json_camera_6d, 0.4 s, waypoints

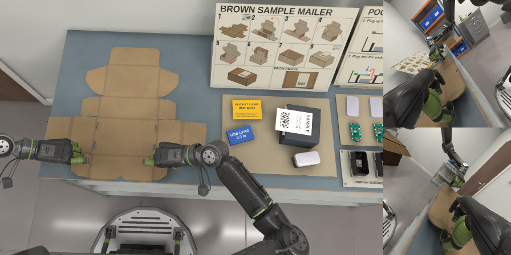R -102 121 981, -34 26 90, -94 -15 -31, 29, tips 15 16 107, 16 77 108, 6 43 74, -10 40 66, -21 39 60. L -362 113 984, 35 29 89, -94 7 34, 28, tips 16 -17 106, 16 -78 107, 6 -43 74, -10 -40 66, -22 -39 60. Base. Camera 1014, 0 -31 -95
{"right": {"position": [-0.102, 0.121, 0.981], "rotation": [-0.052, 0.953, -0.298, -0.938, -0.149, -0.312], "gripper": 0.029, "thumb": [0.015, 0.016, 0.107], "index": [0.016, 0.077, 0.108], "middle": [0.006, 0.043, 0.074], "ring": [-0.010, 0.040, 0.066], "little": [-0.021, 0.039, 0.060]}, "left": {"position": [-0.362, 0.113, 0.984], "rotation": [-0.036, 0.954, -0.297, -0.936, 0.072, 0.345], "gripper": 0.028, "thumb": [0.016, -0.017, 0.106], "index": [0.016, -0.078, 0.107], "middle": [0.006, -0.043, 0.074], "ring": [-0.010, -0.040, 0.066], "little": [-0.022, -0.039, 0.060]}, "base": [0.000, 0.000, 0.000]}

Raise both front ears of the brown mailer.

{"right": {"position": [-0.138, 0.115, 0.962], "rotation": [-0.049, 0.952, -0.302, -0.916, -0.163, -0.365], "gripper": 0.028, "thumb": [0.015, 0.018, 0.107], "index": [0.016, 0.077, 0.108], "middle": [0.006, 0.043, 0.074], "ring": [-0.010, 0.040, 0.066], "little": [-0.021, 0.039, 0.060]}, "left": {"position": [-0.325, 0.108, 0.964], "rotation": [-0.039, 0.953, -0.300, -0.913, 0.088, 0.398], "gripper": 0.027, "thumb": [0.014, -0.018, 0.105], "index": [0.016, -0.078, 0.107], "middle": [0.006, -0.043, 0.074], "ring": [-0.010, -0.040, 0.066], "little": [-0.021, -0.039, 0.060]}, "base": [0.000, 0.000, 0.000]}
